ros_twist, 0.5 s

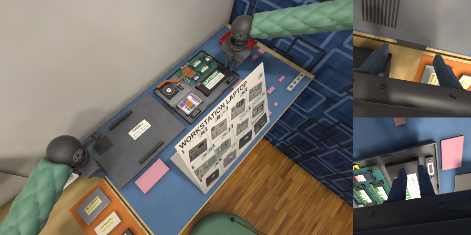R 660 -593 70, 1 1 -100, -100 0 -1, 21. L 730 115 67, 0 0 -100, -100 0 0, 80. Base. Camera 401 -6 793, 31 -29 -90, -71 -70 -2

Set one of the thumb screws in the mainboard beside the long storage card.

right_twist: {linear: {x: -0.202, y: -0.134, z: 0.000}, angular: {x: 0.00, y: 0.00, z: 0.00}}
right_gripper: {position: 0.021}
left_twist: {linear: {x: -0.001, y: 0.000, z: 0.001}, angular: {x: 0.00, y: 0.00, z: 0.00}}
left_gripper: {position: 0.080}
cmd_vel: {linear: {x: 0.000, y: 0.000}, angular: {z: 0.000}}
